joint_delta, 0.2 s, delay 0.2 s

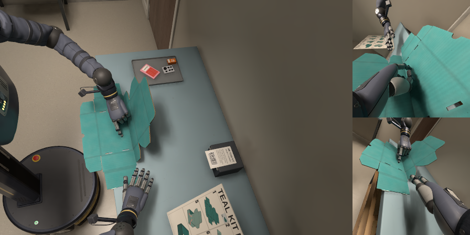R joints 10 65 -32 96 114 -44 -72, 454 -298 883, 12 23 -97, 45 86 26, 26, tips 56 102 77, 27 141 100, 4 146 110, -17 142 101, -39 120 89. L joints 33 34 -59 107 53 -53 -38, 459 30 872, 30 -3 -95, -4 100 -4, 0, tips 33 -78 95, 28 -111 121, 6 -40 64, -10 -38 59, -22 -38 55. Torso joints 777. Camera 429 -511 1873, 24 45 -86, 96 -25 14

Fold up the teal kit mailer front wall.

R502499500497500497499474t477477518i502470521m501394455r507395461l518416468 L502491490493478483511500t500500500i504504501m500500500r500500500l500500500
